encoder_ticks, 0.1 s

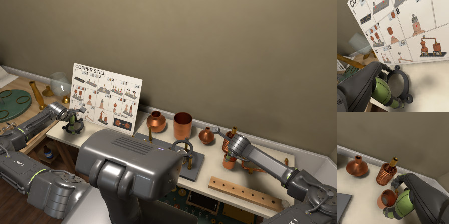R joints 95 45 -102 106 -126 68 -89, 556 -173 89, 5 15 -99, 95 -30 1, 64, tips 14 7 124, 23 87 125, 7 86 125, -10 40 66, -21 39 59. L joints 45 87 -55 84 64 -50 42, 453 625 42, -1 1 -100, -82 -57 0, 60, tips 15 3 125, 15 -98 126, 6 -45 63, -10 -42 56, -22 -42 51. Torso joints 410. Base. Camera -141 -159 909, 69 29 -67, 39 -92 1
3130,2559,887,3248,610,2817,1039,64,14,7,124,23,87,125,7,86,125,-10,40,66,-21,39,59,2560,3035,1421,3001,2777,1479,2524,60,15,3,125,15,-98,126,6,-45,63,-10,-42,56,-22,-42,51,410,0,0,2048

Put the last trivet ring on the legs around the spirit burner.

3129,2559,887,3248,610,2817,1039,64,15,7,124,23,87,125,7,87,125,-10,40,66,-21,39,59,2580,3042,1444,3113,2728,1391,2616,45,16,-19,126,16,-76,127,6,-45,62,-11,-42,56,-22,-42,51,410,0,0,2048
